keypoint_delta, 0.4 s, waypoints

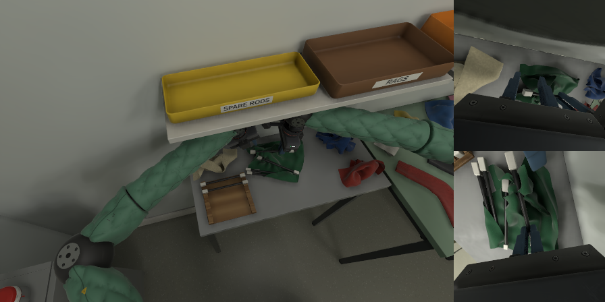R 192 696 432, -6 100 -1, -4 1 100, 7. L 69 694 456, 33 92 21, 91 -37 19, 37. Base. Camera 748, -2 85 52, 100 3 0

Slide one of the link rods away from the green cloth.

R500500500499500504500500495 L499500499500501501500501501 B500500500
